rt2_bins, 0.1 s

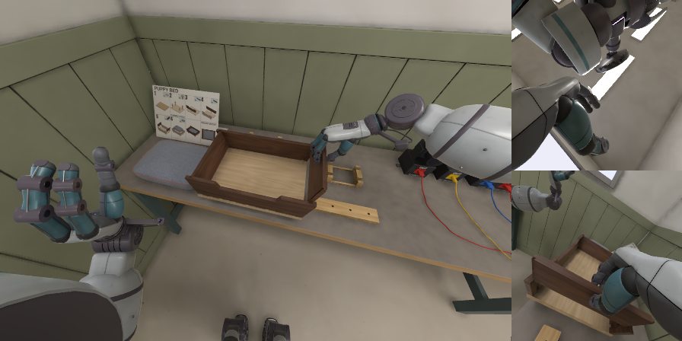R 579 -195 1082, -1 23 -97, 17 96 22, 9, tips 20 40 153, 34 70 154, 11 70 154. L 279 284 1332, 54 -10 84, 82 29 -49, 69, tips 21 -13 153, 34 -103 154, 9 -103 154. Base. Head 5 50. Camera 129 6 1527, 64 6 -77, 9 -100 0

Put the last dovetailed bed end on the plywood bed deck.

0 128 129 125 128 128 128 255 129 128 128 128 128 128 128 128 128 128 128 128 128 128 128 107 128 128 128 128 128 128 128 128 128 128 128 128 128 128
